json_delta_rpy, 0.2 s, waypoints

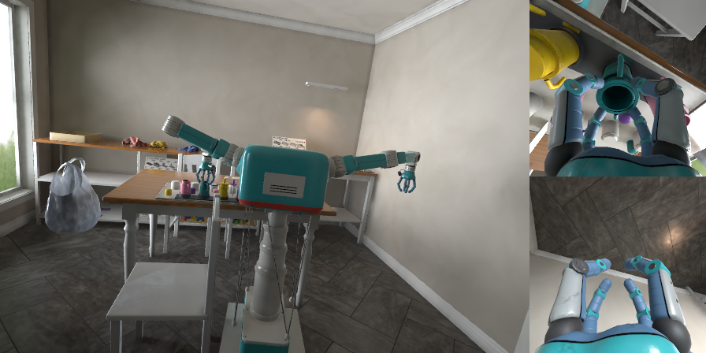R 306 -802 193, -1 1 -100, 95 -32 -1, 31, tips 0 -22 123, 22 0 123, 0 22 123, -22 0 123. L 277 438 115, 1 1 -100, -99 16 0, 53, tips 0 33 123, 33 0 122, 0 -33 122, -33 0 123. Base. Camera -1401 133 509, 98 -3 -19, -1 -99 12

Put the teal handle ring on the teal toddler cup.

{"right": {"position": {"x": 0.2, "y": 0.1, "z": 0.0}, "middle": {"middle_x": 0.0, "middle_y": -0.7, "middle_z": -0.1}, "ring": {"ring_x": 0.7, "ring_y": 0.0, "ring_z": -0.1}}, "left": {"position": {"x": 0.1, "y": -1.0, "z": -11.2}, "grip": 0.30, "thumb": {"thumb_x": 0.0, "thumb_y": -21.5, "thumb_z": -8.4}, "index": {"index_x": -31.6, "index_y": 0.0, "index_z": -14.2}, "middle": {"middle_x": 0.0, "middle_y": 31.4, "middle_z": -13.7}, "ring": {"ring_x": 32.4, "ring_y": 0.0, "ring_z": -14.3}}, "base": {"forward": 0.1, "left": 0.0, "turn_left": 0.0}}
